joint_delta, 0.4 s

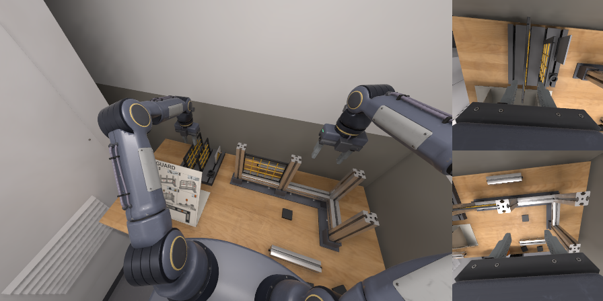R joints 4 25 21 81 -28 83 22, 491 -199 401, 0 0 -100, 0 -100 0, 70. L joints 20 43 6 68 -26 65 -6, 562 387 226, 0 0 -100, 0 -100 0, 42. Torso joints 578. Base. Camera 48 25 839, 63 20 -75, 31 -95 0

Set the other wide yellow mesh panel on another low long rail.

R500500500501500500500500 L505507498505499487500500 B500500500
